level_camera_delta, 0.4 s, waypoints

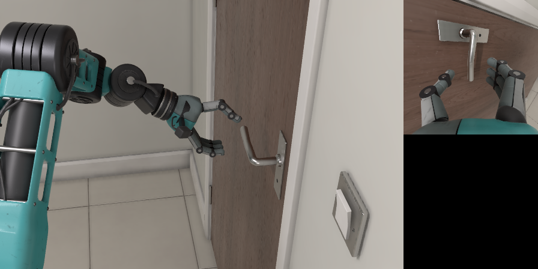R 54 744 964, 87 49 0, -48 85 -21, 56, tips 0 -36 122, 19 34 123, 0 34 123, -19 34 123. Camera 1792, 1 61 79, 100 -1 0

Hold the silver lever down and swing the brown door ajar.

R505506504500499496499t500501500i500499500m500499500r500499500
